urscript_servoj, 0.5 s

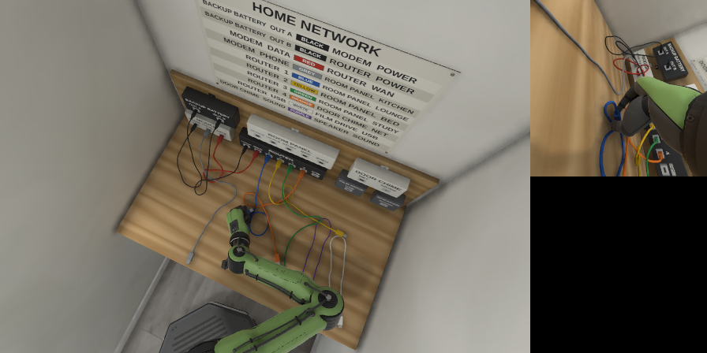R joints -27 72 130 -63 46, 426 -427 816, 21 -53 -82, 98 7 21, 8, tips 14 32 123, 16 65 126, 6 44 71, -10 40 64. Torso joints 591. Base. Camera 157 -372 2063, 28 -14 -95, -47 -88 -1
servoj([-0.4742, 1.2567, 2.2605, -1.1067, 0.8116])
rq_move(234)
set_thumb([0.014, 0.032, 0.123])
set_index([0.016, 0.065, 0.126])
set_middle([0.006, 0.044, 0.071])
set_ring([-0.010, 0.040, 0.064])
set_torso([0.591])
set_base([0.000, 0.000, 0.0000])

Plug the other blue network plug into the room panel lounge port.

servoj([-0.5425, 1.4203, 2.3014, -1.1305, 0.9888])
rq_move(218)
set_thumb([0.016, 0.026, 0.125])
set_index([0.015, 0.065, 0.126])
set_middle([0.006, 0.043, 0.074])
set_ring([-0.010, 0.040, 0.066])
set_base([0.000, 0.000, -0.0005])
